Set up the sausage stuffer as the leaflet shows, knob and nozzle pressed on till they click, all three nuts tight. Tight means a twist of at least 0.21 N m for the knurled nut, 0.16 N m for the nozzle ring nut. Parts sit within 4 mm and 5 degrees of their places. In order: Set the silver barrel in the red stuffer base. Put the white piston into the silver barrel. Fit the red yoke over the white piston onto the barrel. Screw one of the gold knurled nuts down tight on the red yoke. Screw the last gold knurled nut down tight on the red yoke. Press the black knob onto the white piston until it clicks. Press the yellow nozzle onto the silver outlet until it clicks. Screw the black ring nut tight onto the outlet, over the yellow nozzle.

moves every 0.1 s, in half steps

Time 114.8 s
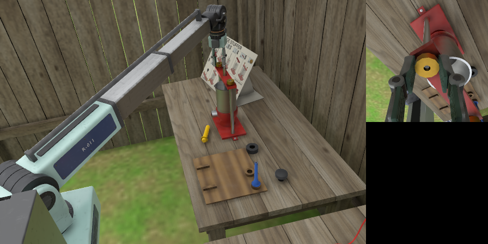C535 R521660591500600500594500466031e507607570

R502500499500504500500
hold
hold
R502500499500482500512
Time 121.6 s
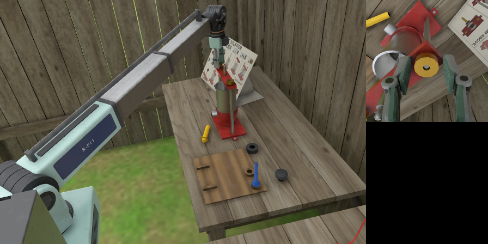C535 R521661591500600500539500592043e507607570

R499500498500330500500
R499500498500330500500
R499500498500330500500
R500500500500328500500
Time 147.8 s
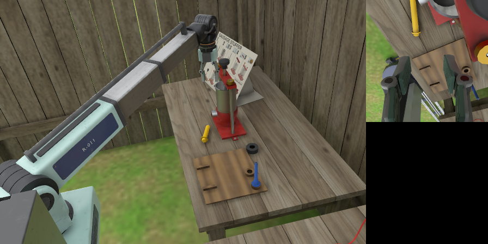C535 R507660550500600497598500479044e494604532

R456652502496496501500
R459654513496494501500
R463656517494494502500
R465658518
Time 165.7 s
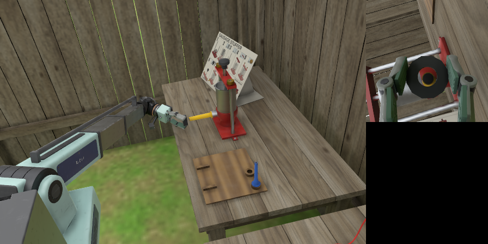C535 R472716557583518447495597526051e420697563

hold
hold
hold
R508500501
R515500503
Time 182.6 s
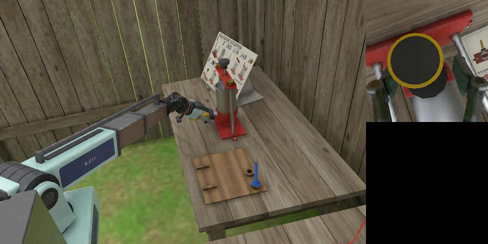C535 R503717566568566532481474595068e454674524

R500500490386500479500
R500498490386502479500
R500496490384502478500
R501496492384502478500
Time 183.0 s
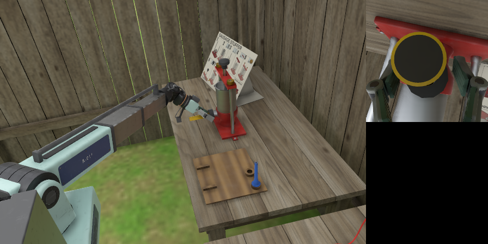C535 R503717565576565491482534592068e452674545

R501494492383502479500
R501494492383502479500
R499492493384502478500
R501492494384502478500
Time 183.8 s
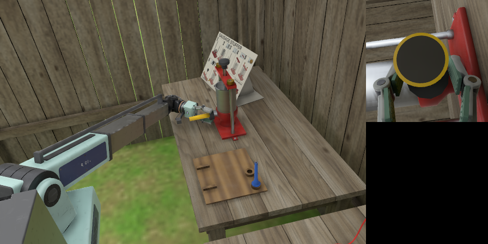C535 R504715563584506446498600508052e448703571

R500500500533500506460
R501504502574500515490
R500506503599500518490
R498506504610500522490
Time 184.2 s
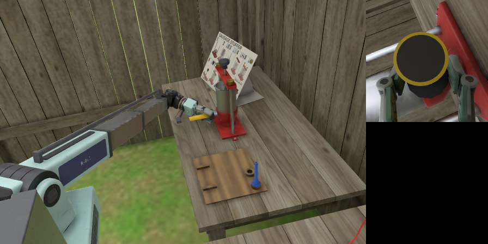C535 R504716563583530452492591542052e449694569

R499506506614500521500
R498506507614500521500
R499504508616500522500
R499502508616502522500
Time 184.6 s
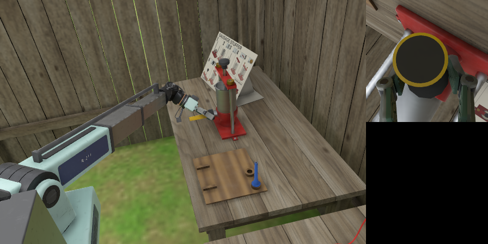C535 R504717564577560480483550585052e450678555

R498502510616502522500
R498500510616500522500
R499498511616500522500
R499496511616500522500
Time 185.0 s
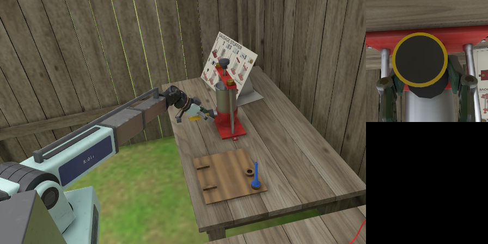C535 R503717565570569521481490598052e453672535

R499496511616500522500
R498494510610500522500
R498494507582500516500
hold
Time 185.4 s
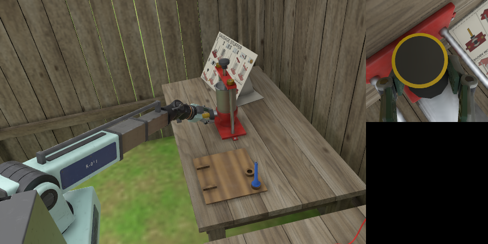C535 R503717567563555555485440578052e456678515

hold
R498496501507500502500
hold
hold
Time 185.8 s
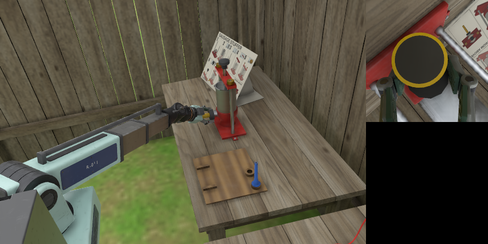C535 R503717567562553558485436575052e456679513

R498498501489500499516
R500498500472500494500
R502500499443500490500
R501504494418502484500
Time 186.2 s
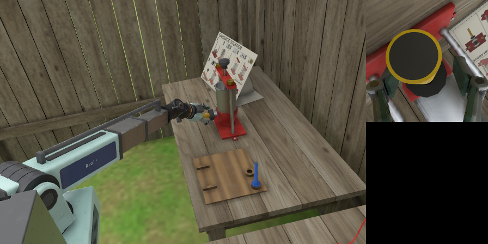C535 R503716567564559549483449584068e456677516

R499506493398502482500
R501504492390500481500
R500500490386500479500
R501498489386500479500
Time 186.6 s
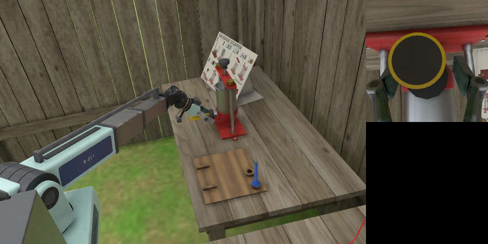C535 R504717565571569511480504598068e453672534

R500496490384502478500
R501496492384502478500
R501496492384502478500
R501494492384502478500
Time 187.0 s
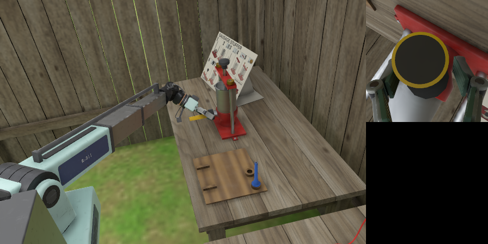C535 R504717564579555473484561578068e451678555

R499492493384502478500
R499492496384502478500
R499492498384502478500
R499492498393502479460
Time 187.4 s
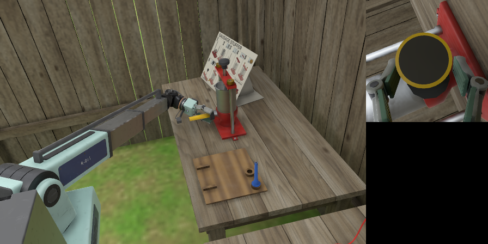C535 R504715563584520449494596528068e449694569

R499494498432502486460
R499498498479502496460
R498500501533500506460
R501504502573500513460
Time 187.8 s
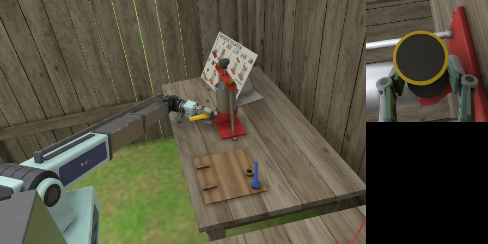C535 R504715563584512446497599517052e449702572

R500506503599500518490
R501506504610500522490
R499506506614500521490
R498506507616500522500
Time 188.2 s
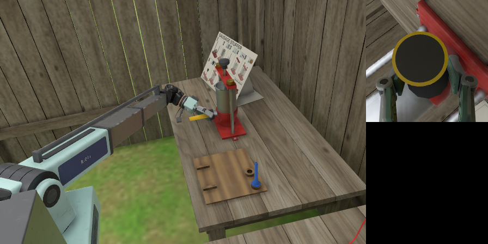C535 R504716564580547464487574566052e449685564

R499504508616500522500
R499502508616500522500
R498502510616500522500
R498500510616500522500
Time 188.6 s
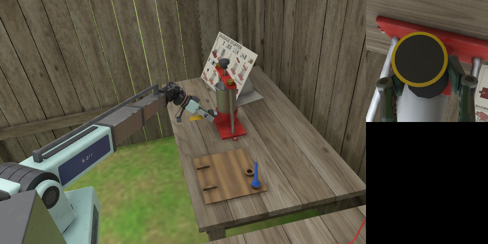C535 R504717565574568500481521596052e452674545

R499498511616500522500
R499496511616500522500
R499496511616500522500
R498494510610500522500
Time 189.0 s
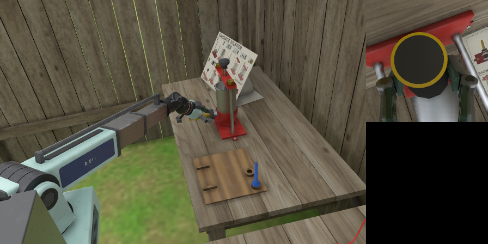C535 R503717566566563541482460590052e455674524

R498494507582500516500
hold
hold
hold
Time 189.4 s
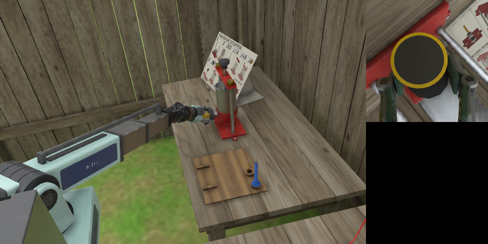C535 R503717567563553557485436575052e456679513

hold
hold
R498498501489500499516
R500498500473500496500
R502500499444500488500
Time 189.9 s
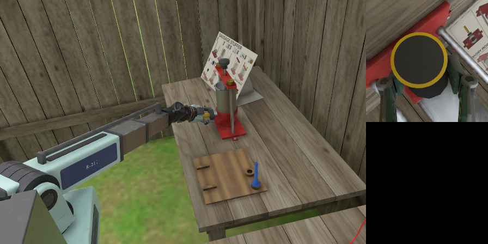C535 R503717567563555555485439578055e456678514

R502502496418500484500
R499506493398500482500
R501504492390500481500
R500500490386502479500
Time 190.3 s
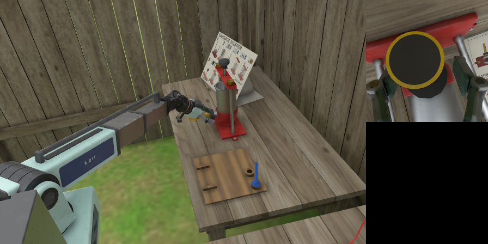C535 R504717566569568527481481596068e454673529

R500498490384502478500
R500496490384502478500
R500496490383502479500
R500494490383502479500
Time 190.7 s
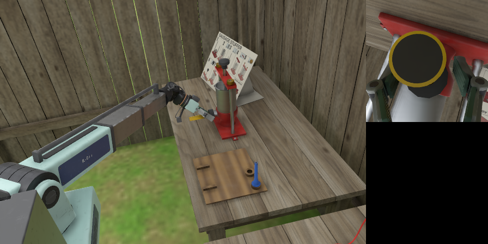C535 R504717565576563486482541589068e451675550

R501494492383502479500
R499492493384502478500
R501492494384502478500
R499492496386502476500
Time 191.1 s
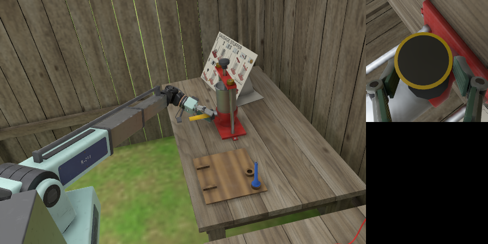C535 R504716563582535455490587549068e449689566

R497492500393502479460
R498494501432502486460
R498498501479502496460
R500500500533500506500
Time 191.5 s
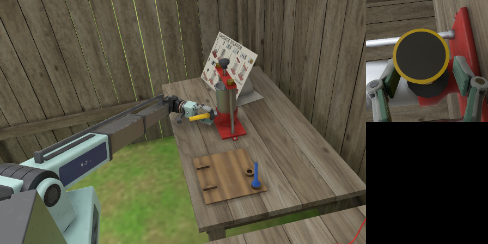C535 R504715563584506445498600508068e449703572

R500506500574500515500
R500508503599500518500
R498508504610500522460
R499506506614500521490
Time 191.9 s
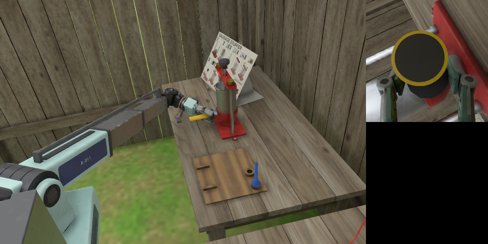C535 R504716563582534454490587548052e449690567

R498504507614500521490
R499504508616500522490
R499502508616500522500
R498502510616500522500
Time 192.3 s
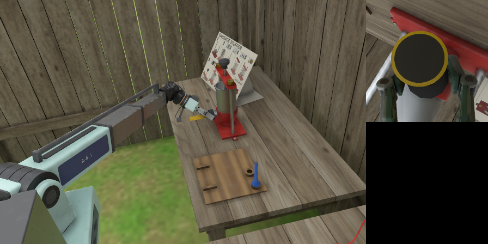C535 R504717564576563485483542589051e451676550

R498500510614500521500
R499498511614500521500
R499496511614500521500
R499494511616500522500
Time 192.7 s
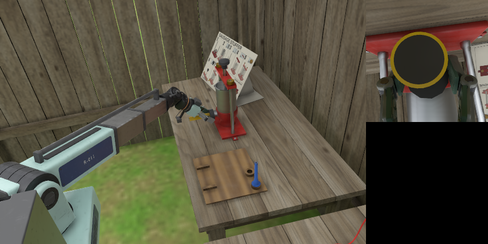C535 R504717566569568526481482597051e454673529

R499494508610500522500
R498494507581500517500
hold
R500496503519500505500
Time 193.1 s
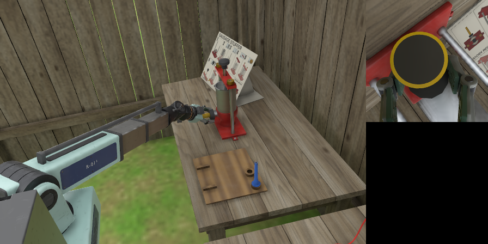C535 R503717567563554556485438577051e456679514

hold
hold
hold
R498498501487500497516
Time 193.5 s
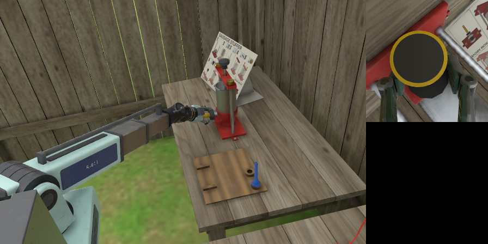C535 R503717567562553558485435575051e456679513

R500498500472500494500
R500500497444502488500
R501504494418502484500
R501506492398500482500
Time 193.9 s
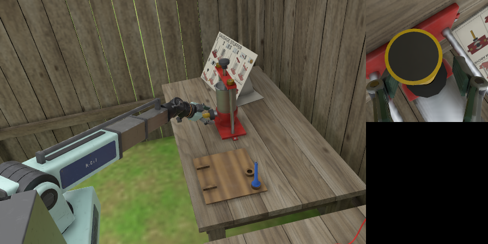C535 R503717567565561545483454587068e455675520

R501502492388500479500
R500500490386500479500
R500498490384502478500
R501496492384502478500
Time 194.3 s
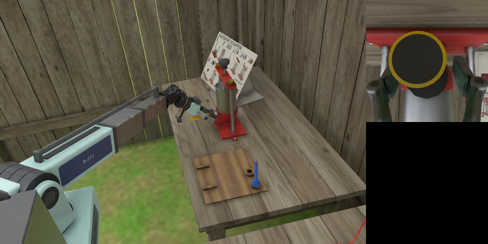C535 R504717565572569506481512597068e453672539

R501496492384502478500
R501496492383502479500
R501494492383502479500
R499492493384502478500
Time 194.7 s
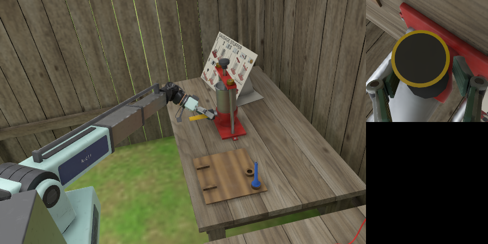C535 R504717564580551468485567572068e450681559

R501492494384502478500
R499492496386502476500
R499492498393502479460
R498494501432502486460
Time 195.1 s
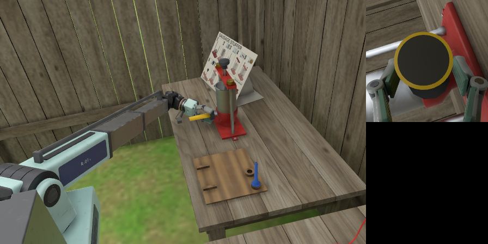C535 R504715563584515447496598521068e449699571

R498498501479502496460
R498502501533500506500
R500506500574500515460
R500506503599500518490
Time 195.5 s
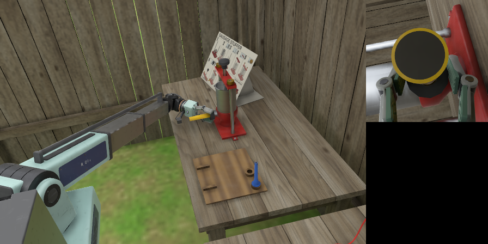C535 R504716563583516447495597522052e449699571

R500506503609500520490
R499506506614500521490
R499506506616500522500
R498504507616500522500
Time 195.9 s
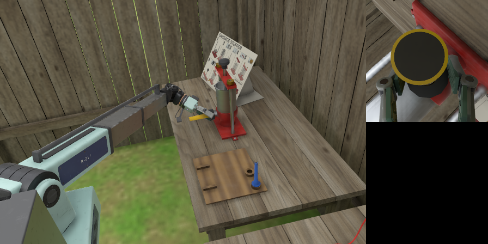C535 R504717564580551467486568572052e450682560

R499504508616500522500
R499502508616500522500
R498500510616500522500
R498500510616500522500
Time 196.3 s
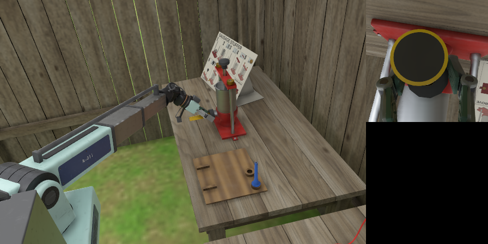C535 R504717565573569505481513597052e453673540

R498498510616500522500
R499496511616500522500
R498494510610500522500
R498494507582500516500
